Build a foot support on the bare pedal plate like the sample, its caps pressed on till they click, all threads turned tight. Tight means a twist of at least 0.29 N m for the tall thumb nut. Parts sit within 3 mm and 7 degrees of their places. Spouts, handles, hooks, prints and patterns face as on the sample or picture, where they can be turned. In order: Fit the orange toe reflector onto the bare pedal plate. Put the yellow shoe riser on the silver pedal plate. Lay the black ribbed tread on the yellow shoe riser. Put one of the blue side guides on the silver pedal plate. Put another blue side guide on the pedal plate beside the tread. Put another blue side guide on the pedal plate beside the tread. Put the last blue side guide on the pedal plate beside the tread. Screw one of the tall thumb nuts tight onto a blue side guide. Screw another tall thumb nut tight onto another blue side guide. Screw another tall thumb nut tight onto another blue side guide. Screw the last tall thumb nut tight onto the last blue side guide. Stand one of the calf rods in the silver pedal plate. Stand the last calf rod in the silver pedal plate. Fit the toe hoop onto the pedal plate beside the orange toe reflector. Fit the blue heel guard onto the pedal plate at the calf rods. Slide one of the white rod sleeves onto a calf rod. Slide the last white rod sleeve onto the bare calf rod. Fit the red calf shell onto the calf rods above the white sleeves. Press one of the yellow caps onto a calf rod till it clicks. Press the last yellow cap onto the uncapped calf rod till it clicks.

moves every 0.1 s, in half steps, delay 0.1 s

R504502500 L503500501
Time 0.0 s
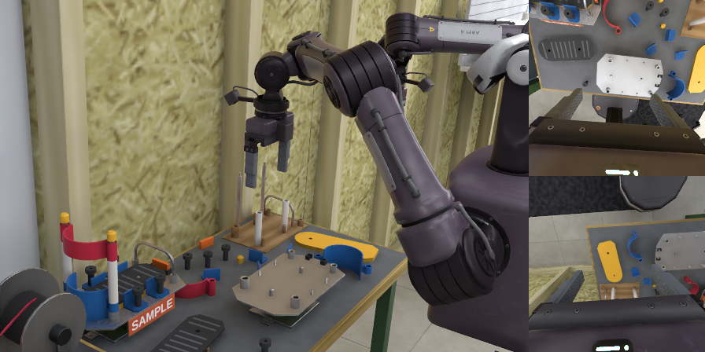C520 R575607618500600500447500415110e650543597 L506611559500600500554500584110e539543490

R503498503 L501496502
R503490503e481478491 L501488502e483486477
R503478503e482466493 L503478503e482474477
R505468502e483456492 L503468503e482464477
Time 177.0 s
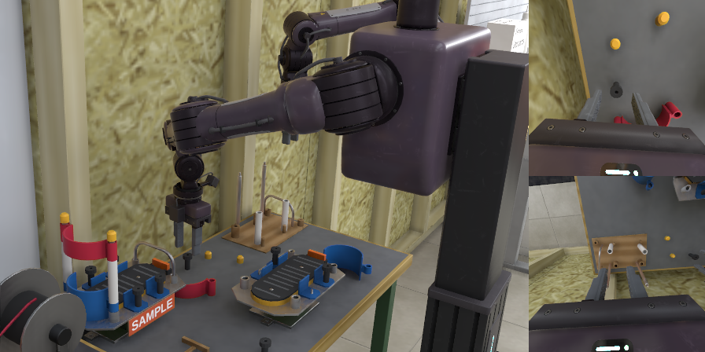C520 R523621657500600500445500416031e598533665 L462677603500600500574500433049e477578536

L506524498501502502500
L505514496
hold
hold
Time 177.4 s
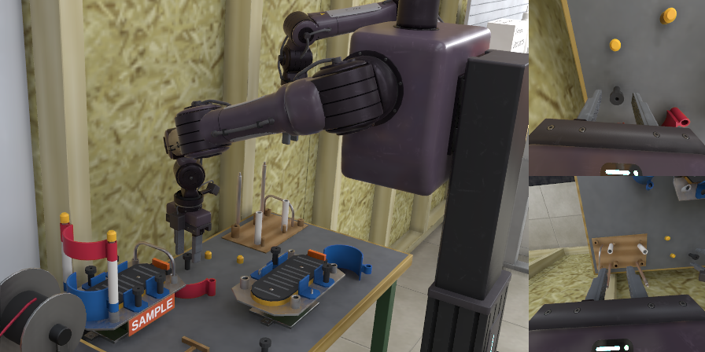C520 R523621657500600500445500416031e598533665 L462681603500600500573500432049e479580537

L507500497500500500460
L506500498500500500460
L506500498498500501460
hold
L506498498500500500465
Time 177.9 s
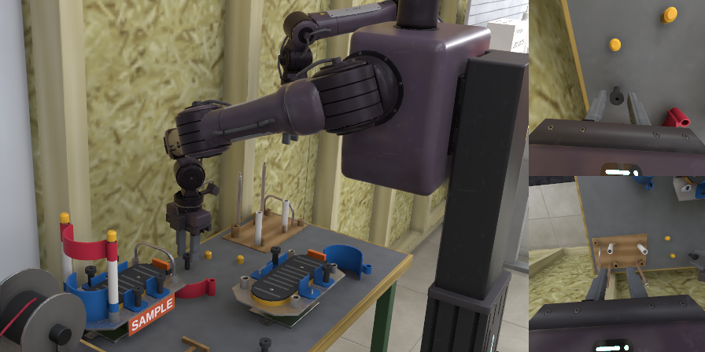C520 R523621657500600500445500416031e598533665 L462681603500600500573500432027e479580537

L505498496
hold
hold
hold
hold
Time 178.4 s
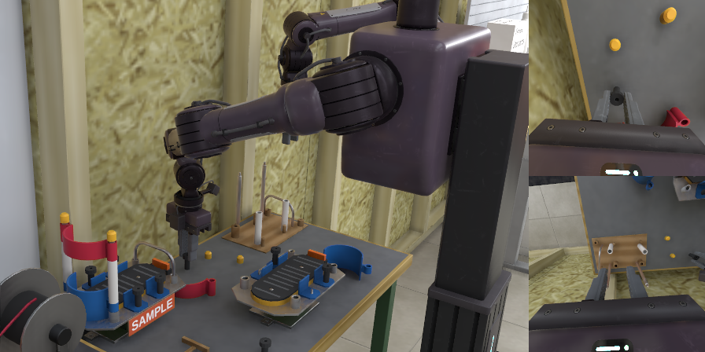C520 R523621657500600500445500416031e598533665 L462681603500600500573500432021e479580537

L506486498
L506472498500498500500
L511466491500492500500
L523470482500484500500e486490487
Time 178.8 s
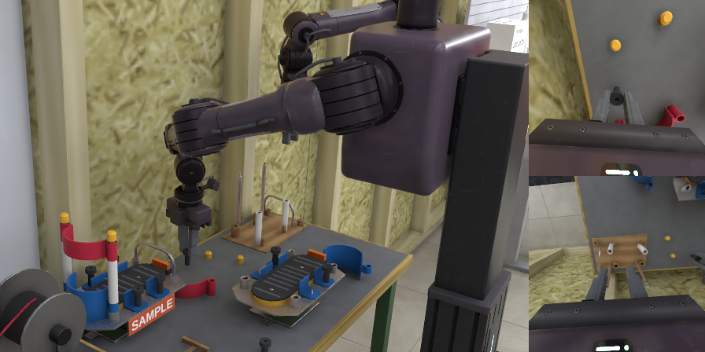C520 R523621657500600500445500416031e598533665 L462677603499600500574501433021e478579536

L543472468500468500500
L560468452500452500500e473496453
L580466437499436498500e473500442
L591464428497426499500e477500440
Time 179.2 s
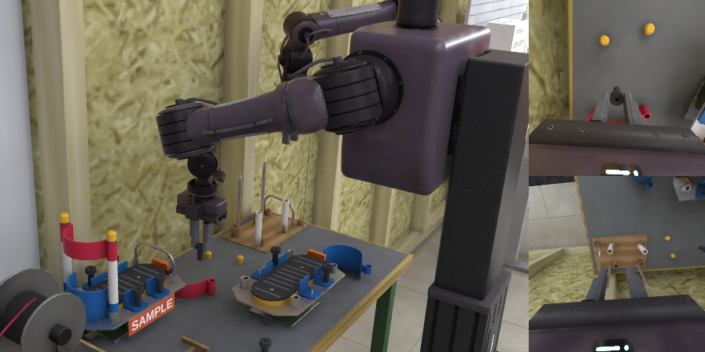C520 R523621657500600500445500416031e598533665 L472670595499600501590501457021e472577527

L597462426497422499500e479486450
L595462427499424498500e477462462
L590466431499428498500e480452474
L584470438497434499500e485454485
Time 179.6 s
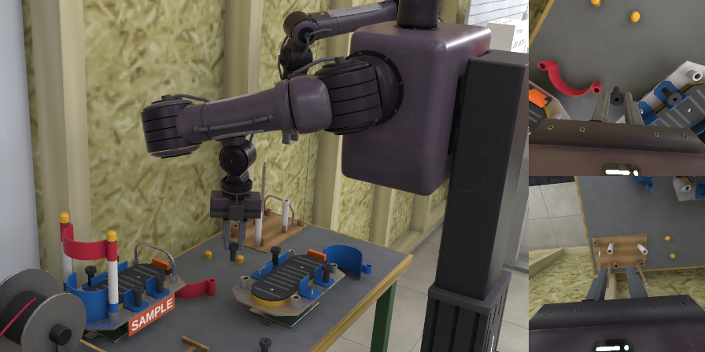C520 R523621657500600500445500416031e598533665 L492661579499600501599500513021e467573516

L565476453497448499500e491460493
L545486468499464498500e492466492
L528500484499480498500e493482490
L513512494
